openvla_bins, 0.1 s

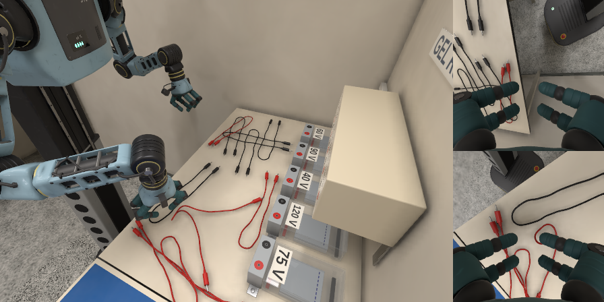R -178 158 619, -9 67 73, 85 -34 41, 27, tips 19 -21 108, 19 22 109, -19 21 108, -19 -22 109. L -154 -163 922, 22 83 52, -80 -14 58, 24, tips 19 20 109, 19 -20 109, -19 -20 109, -19 21 109. Base. Camera 580, -2 -78 -63

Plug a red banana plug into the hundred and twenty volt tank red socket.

143 139 116 122 137 132 38 128 128 128 128 128 128 128 128 128 128 128 128 128 128 128 128 128 128 54 128 128 128 128 128 128 128 128 128 128 128 128 128 128 128
